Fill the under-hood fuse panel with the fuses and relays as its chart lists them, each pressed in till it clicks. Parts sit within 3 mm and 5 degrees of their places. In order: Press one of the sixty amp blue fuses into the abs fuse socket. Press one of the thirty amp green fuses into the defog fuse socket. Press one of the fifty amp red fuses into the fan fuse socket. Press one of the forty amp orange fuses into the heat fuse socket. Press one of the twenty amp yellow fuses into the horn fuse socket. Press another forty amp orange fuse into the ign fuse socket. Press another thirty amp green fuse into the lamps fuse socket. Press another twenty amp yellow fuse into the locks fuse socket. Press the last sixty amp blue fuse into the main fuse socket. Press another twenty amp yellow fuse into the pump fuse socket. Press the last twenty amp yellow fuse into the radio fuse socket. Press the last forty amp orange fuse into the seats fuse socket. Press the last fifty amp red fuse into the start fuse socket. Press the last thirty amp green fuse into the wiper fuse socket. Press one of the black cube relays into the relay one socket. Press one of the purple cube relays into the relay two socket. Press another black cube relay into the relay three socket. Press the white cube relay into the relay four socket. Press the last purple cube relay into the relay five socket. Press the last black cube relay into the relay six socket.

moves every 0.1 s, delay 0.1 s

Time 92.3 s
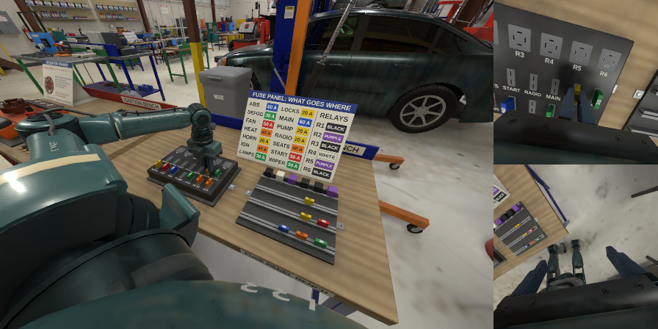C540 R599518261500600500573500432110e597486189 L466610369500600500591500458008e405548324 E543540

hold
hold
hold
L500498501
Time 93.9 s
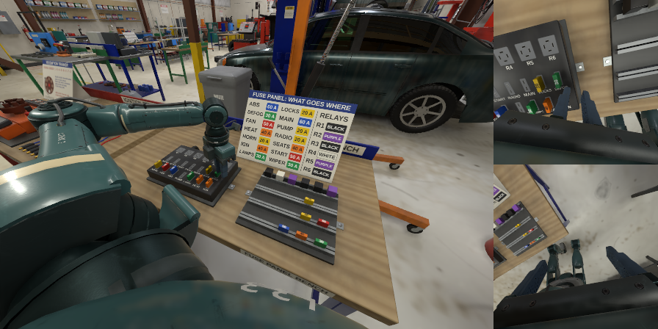C540 R599518261500600500573500432110e597486189 L484602352499600501558501418022e412543331 E543540

L536500468499520499500e525483518
L536500468500521500500
L535499468500520500500
L535500468499520499500
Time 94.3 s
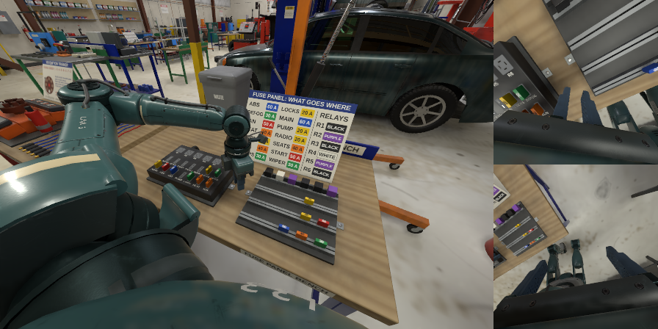C540 R599518261500600500573500432110e597486189 L499602338499600501531501405022e425535339 E543540

L536500468499520499500
L536500468499520500500e545483516
L536500468500520500500e549484513
L534502469500520499500e548488509
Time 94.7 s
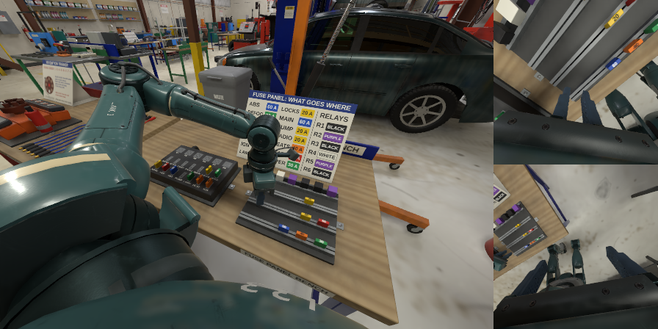C540 R599518261500600500573500432110e597486189 L514602325499600500502500400022e444529346 E543540

L532505471499520499500e547493506
L528508475499520500500
L521511482500520500500
L514513488500519499500
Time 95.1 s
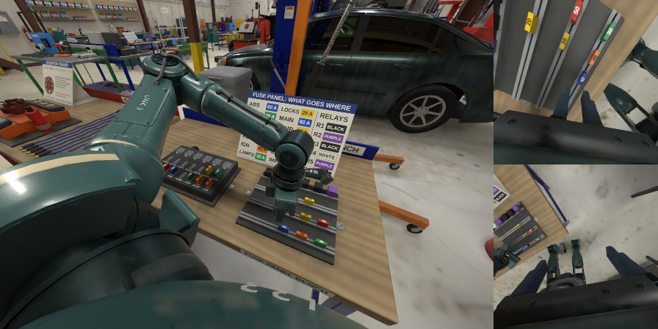C540 R599518261500600500573500432110e597486189 L525605314499600500473500404022e462527348 E543540

L507514494500515499500
L502512498500510500500
L500509500
L500505500
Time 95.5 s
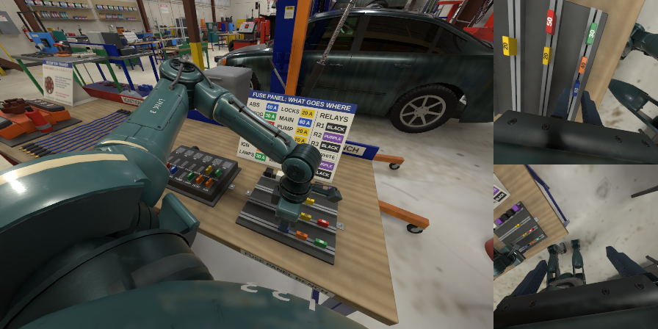C540 R599518261500600500573500432110e597486189 L527610312499600500458500409022e466530348 E543540

L500502500
hold
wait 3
L500505500
L500511500500500500494
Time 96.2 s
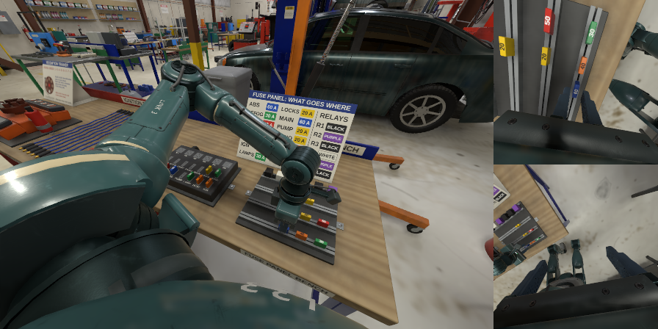C540 R599518261500600500573500432110e597486189 L527612313500600500458500409022e467531348 E543540

L499513500
L499512500
L500507500
hold
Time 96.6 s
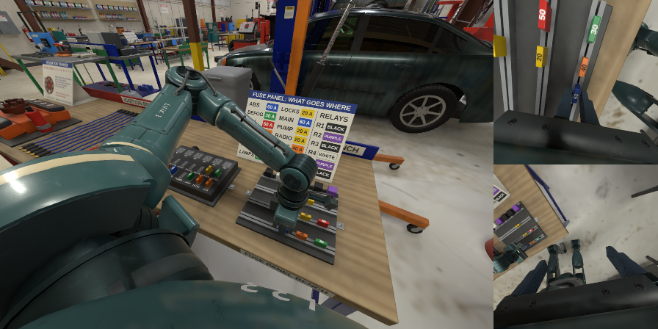C540 R599518261500600500573500432110e597486189 L527616312500600500458500409016e468533348 E543540

hold
L500500500500500499484
hold
hold
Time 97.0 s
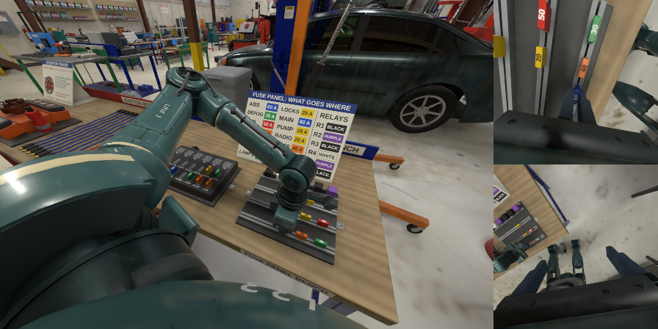C540 R599518261500600500573500432110e597486189 L527616312501600500458500409008e467533348 E543540

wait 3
L500497500
L500492500e501492498
L500484500500499500500
L499478501500497500500
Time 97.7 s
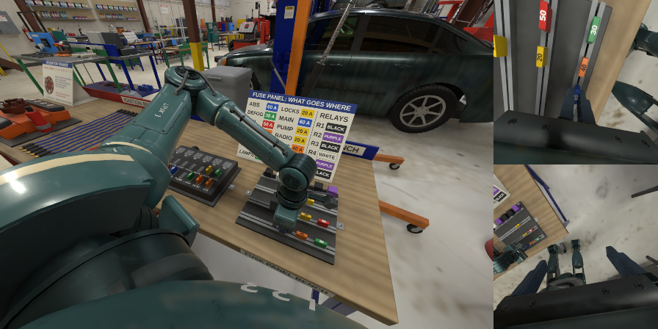C540 R599518261500600500573500432110e597486189 L527614312500600500458500409008e467530348 E543540

L496474504500491500500
L491473508500486501500
L483475515500483501500
L475479521500482500500
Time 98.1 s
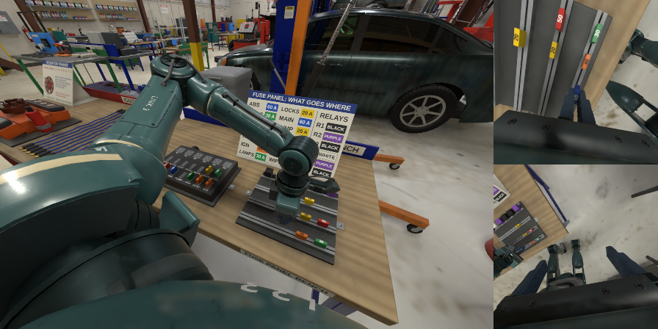C540 R599518261500600500573500432110e597486189 L524603315500600500472500404008e458526347 E543540

L468485527500481500500
L464492531500481500500
L462498532500481501500e449512487
L461500532500481501500e452514484
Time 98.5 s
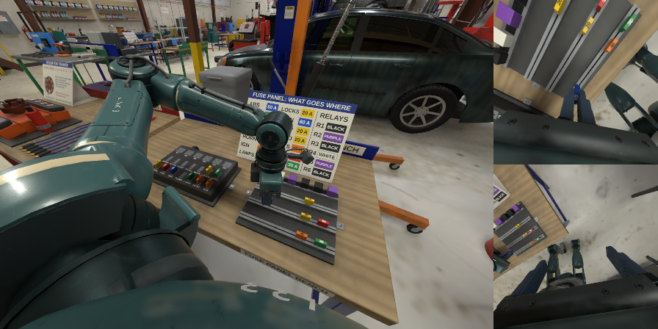C540 R599518261500600500573500432110e597486189 L511598327501600500500500400008e436530343 E543540

L462500532500481501500
L461500533500481501500
L461501533501481501500
L462500533501481501500
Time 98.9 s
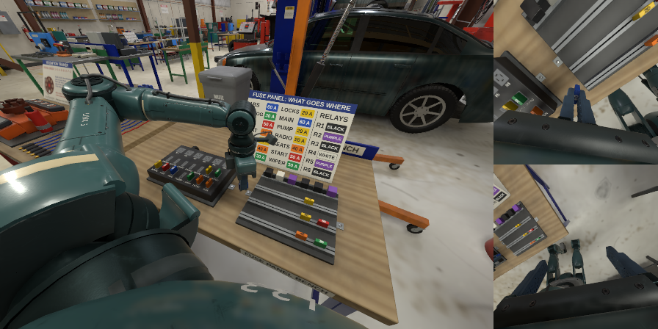C540 R599518261500600500573500432110e597486189 L494598340500600499527499404008e417539335 E543540

L462500533501481501500
L461500533500481500500
L462500532500481500500
L462500533500481501500
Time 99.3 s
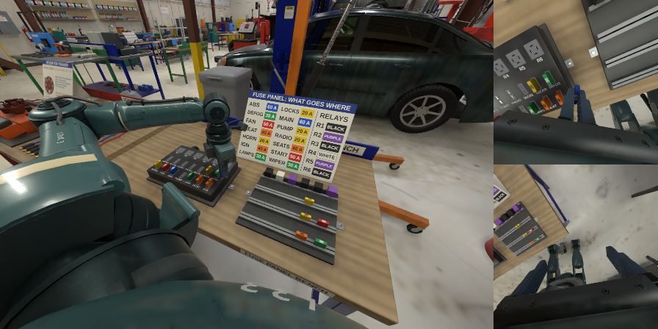C540 R599518261500600500573500432110e597486189 L478598354501600499553499415008e407546326 E543540

L462501533501481501500e489513486
L463501531501481501500e491512489
L469504526501481501500
L474507522500481501500
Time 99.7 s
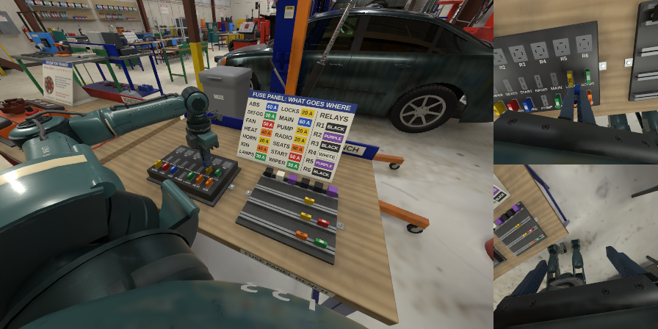C540 R599518261500600500573500432110e597486189 L463598367500600500574499433008e403550322 E543540

L483511515500482500500
L490513508501483500500
L496513503501488500500
L499512501500493500500
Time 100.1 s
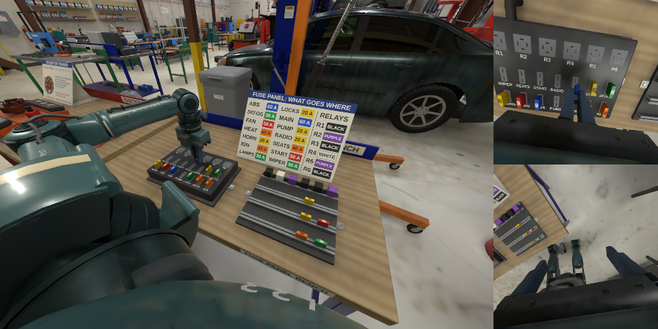C540 R599518261500600500573500432110e597486189 L457603373500600500589500454008e402550321 E543540

L501509500500497500500
L501506500
L500503500
hold
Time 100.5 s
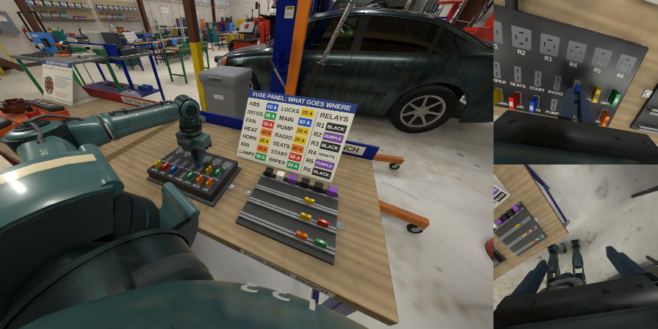C540 R599518261500600500573500432110e597486189 L457606373500600500591500458008e402550321 E543540

hold
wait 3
L501501499
L501503499
L500504500
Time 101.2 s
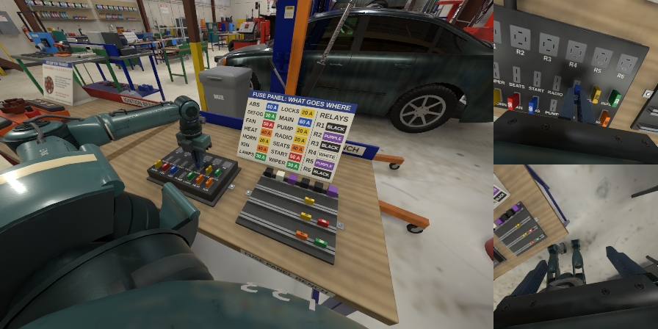C540 R599518261500600500573500432110e597486189 L457607373500600500591500458008e402550321 E543540

L500505500
L500505500
L500505500
L500507499
